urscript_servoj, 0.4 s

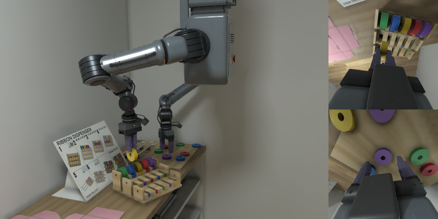R joints 19 59 -59 97 -57 -33 57, 316 -357 64, 0 0 -100, 78 -63 0, 76. L joints 78 30 -108 116 -72 -19 147, 337 110 221, -1 -2 -100, -47 -88 3, 18. Torso joints 761. Base. Camera -230 1409 677, 29 -94 -20, -96 -29 -3
servoj([0.3390, 1.0340, -1.0227, 1.6905, -0.9981, -0.5726, 0.9892]) # right
rq_move(48) # right
servoj([1.3666, 0.5168, -1.8818, 2.0262, -1.2503, -0.3239, 2.5651]) # left
rq_move(207) # left
set_torso([0.761])
set_base([0.000, 0.000, 0.0000])

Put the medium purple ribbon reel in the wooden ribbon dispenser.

servoj([0.3383, 1.0336, -1.0229, 1.6902, -0.9967, -0.5729, 0.9887]) # right
servoj([1.2818, 0.5115, -1.9286, 1.9320, -1.1791, -0.4022, 2.4716]) # left
rq_move(255) # left
